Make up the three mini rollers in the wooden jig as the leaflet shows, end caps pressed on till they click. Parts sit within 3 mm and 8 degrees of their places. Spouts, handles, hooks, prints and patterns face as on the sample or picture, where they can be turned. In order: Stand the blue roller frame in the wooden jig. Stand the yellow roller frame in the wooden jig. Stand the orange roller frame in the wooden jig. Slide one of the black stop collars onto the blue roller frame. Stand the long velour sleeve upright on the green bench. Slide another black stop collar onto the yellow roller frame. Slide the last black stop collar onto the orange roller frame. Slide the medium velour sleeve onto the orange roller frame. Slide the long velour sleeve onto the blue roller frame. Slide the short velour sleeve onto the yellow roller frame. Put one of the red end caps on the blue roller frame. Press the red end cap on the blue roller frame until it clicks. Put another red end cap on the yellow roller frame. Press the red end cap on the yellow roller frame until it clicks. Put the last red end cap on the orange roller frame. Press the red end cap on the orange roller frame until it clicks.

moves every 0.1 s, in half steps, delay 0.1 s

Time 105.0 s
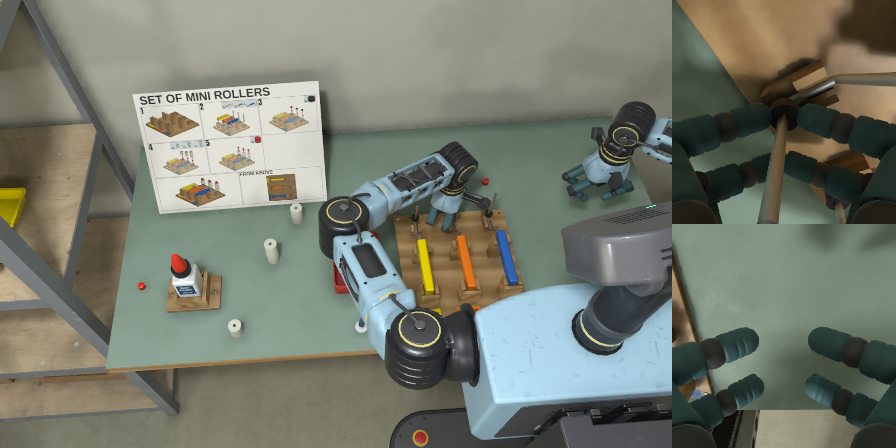C558 R634753426500600500600500506028t519478609i519522609m481522609r481478609e692697376 L560783433503600507455508411014t519515608i519485608m481494608r481507608e500715381

Lt500501500i500499500m500499500r500501500
Lt500503500i500497500m500497500r500503500
Lt500506500i500495500m500495500r500505500
Lt500514504i500486503m500481502r500518502
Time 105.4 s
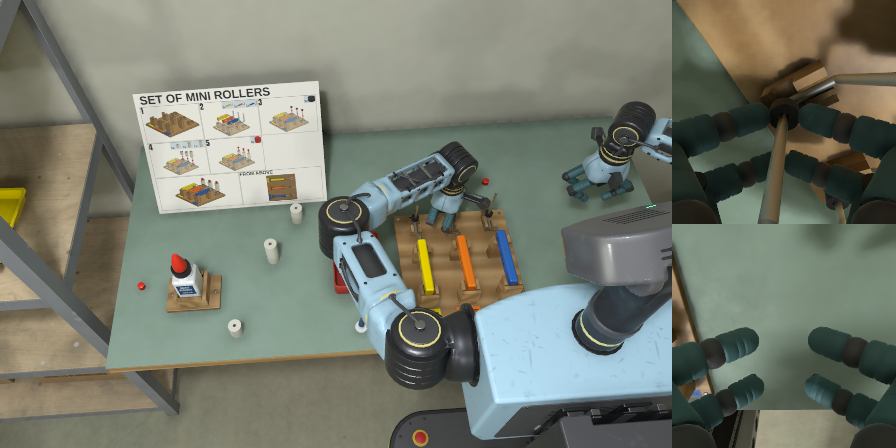C558 R634753426500600500600500506028t519478609i519522609m481522609r481478609e692697376 L560783433503600507455508411019t519518608i519483609m481492608r481509608e500715381

Lt500510503i500490503m500482503r500517503
Lt500506502i500493502r500514502
hold
hold
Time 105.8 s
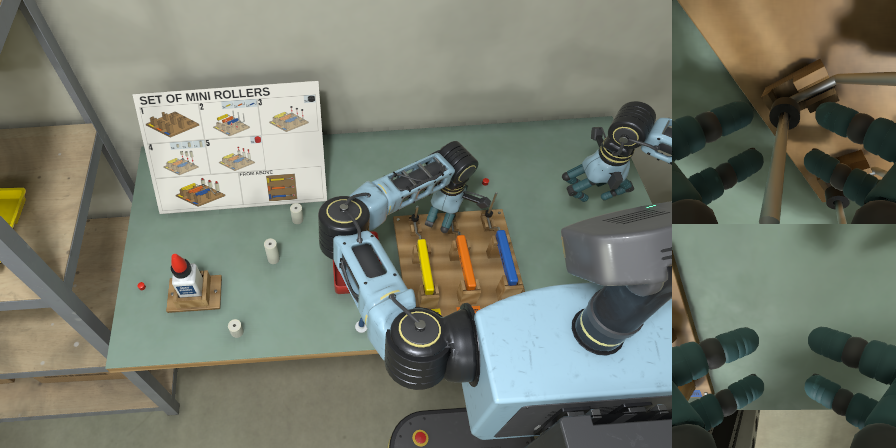C558 R634753426500600500600500506028t519478609i519522609m481522609r481478609e692697376 L560782433503600507455508411037t519526611i519473611m481475611r481525611e500715381

L499496497m500498500
L499478497
L497454498500498500500
L485422497500494500500
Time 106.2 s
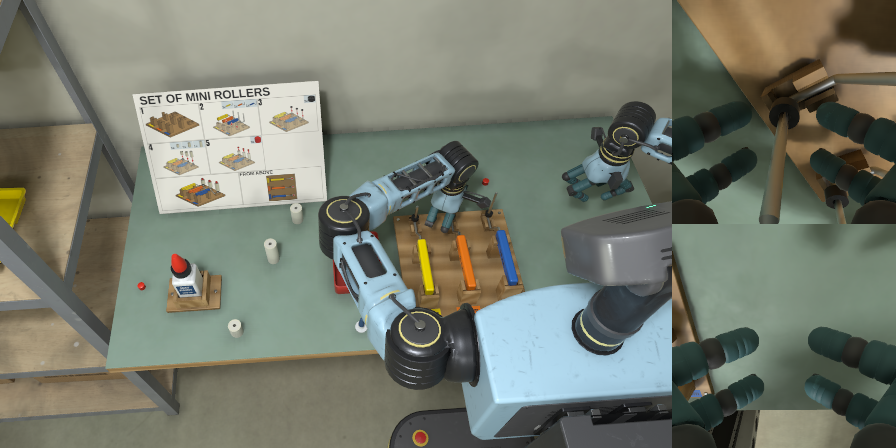C558 R634753426500600500600500506028t519478609i519522609m481522609r481478609e692697376 L560781433503600507455508411038t519527611i519473611m481473611r481526611e499714381

L468404498498488499500
L431404500498472499500
L396418498497458498500
L365440497496446499500e421470453
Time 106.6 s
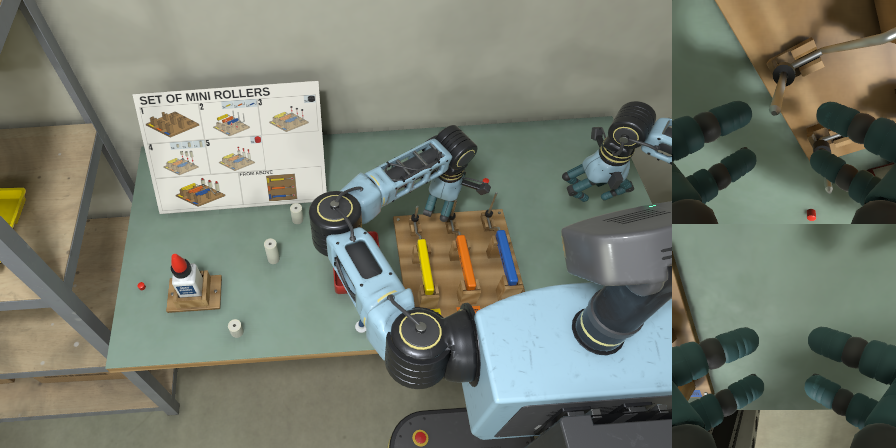C558 R635753426500600500600500506028t519478609i519522609m481522609r481478609e692697376 L551765433503600507467507406038t519527611i519473611m481473611r481526611e492708378

L351458497494442498500e423474449
L344472497494438498500
L341484498494438498500
L341490498496438499500
